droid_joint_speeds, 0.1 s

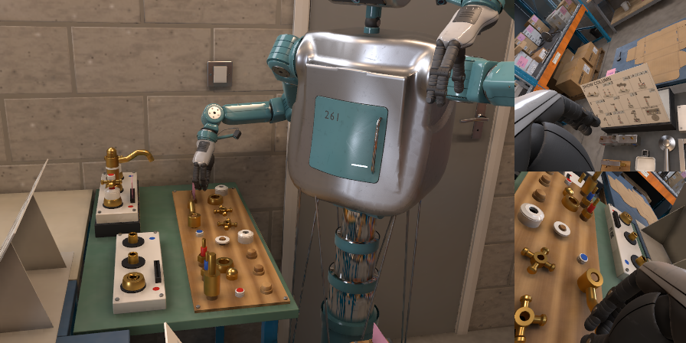R joints -49 15 54 117 79 -68 -62, 133 -468 85, 0 0 -100, 94 33 0, 6, tips 15 37 124, 21 56 126, 5 59 125. L joints 101 65 -49 116 86 -108 46, 401 319 530, 0 0 -100, -100 0 0, 96, tips 15 12 123, 21 -106 124, 4 -106 125. Torso joints 405. Base. Camera 1289 598 696, -75 -56 -34, -61 79 3

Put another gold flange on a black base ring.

[-0.01, -0.01, 0.00, 0.00, 0.00, 0.00, -0.01, 1.00, 0.000, 0.012, 0.000, 0.000, -0.015, 0.001, 0.000, -0.017, 0.000, 0.00, 0.01, 0.01, 0.01, 0.01, 0.00, 0.00, 0.00, 0.000, 0.000, 0.000, 0.000, 0.000, 0.000, 0.000, 0.000, 0.000, 0.000, 0.000, 0.000, 0.00]
